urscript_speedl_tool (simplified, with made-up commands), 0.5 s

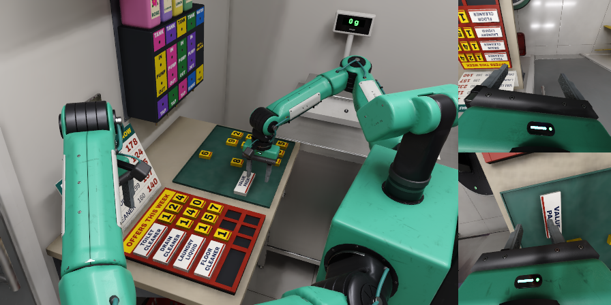R 135 766 1009, 0 100 0, -94 0 35, 53. L -209 519 529, 0 100 0, -52 0 -85, 110. Camera 1730, 3 56 83, 100 -5 0

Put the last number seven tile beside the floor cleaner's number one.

right: speedl(in_tool([-0.242, -0.022, 0.013, 0.00, 0.00, 0.00]), a=5)
right: rq_move(133)
left: speedl(in_tool([0.000, -0.001, 0.000, 0.00, 0.00, 0.00]), a=5)
left: rq_move(0)
